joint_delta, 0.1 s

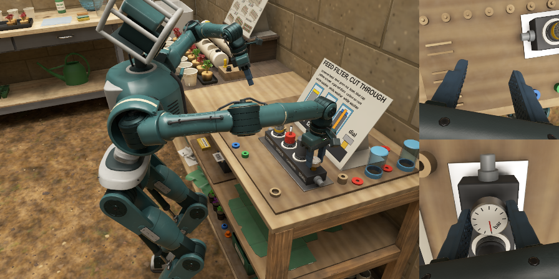R joints 102 11 -119 52 -63 77 93, 604 -113 96, -1 1 -100, -85 -53 0, 41. L joints 118 69 -95 126 -87 90 57, 406 272 234, 34 0 -94, 0 -100 0, 51. Torso joints 334. Base. Camera 306 -1074 834, -5 83 -55, 100 3 -4

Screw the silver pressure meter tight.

R517497459512541475794494 B500500500
